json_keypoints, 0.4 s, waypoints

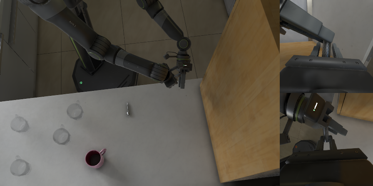R 607 -3 145, 12 47 -88, 90 -42 -10, 17. L 659 1 113, 48 -70 -53, -38 37 -84, 40. Camera 868 -528 1359, -26 27 -93, 78 62 -4
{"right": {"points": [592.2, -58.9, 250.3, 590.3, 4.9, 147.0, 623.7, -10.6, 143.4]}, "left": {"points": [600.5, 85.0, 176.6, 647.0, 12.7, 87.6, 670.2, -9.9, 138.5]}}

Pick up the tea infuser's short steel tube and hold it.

{"right": {"points": [593.3, -56.5, 250.5, 599.4, 3.8, 146.4, 617.4, -4.7, 144.5]}, "left": {"points": [600.4, 84.9, 176.7, 646.9, 12.5, 87.7, 670.1, -10.0, 138.6]}}
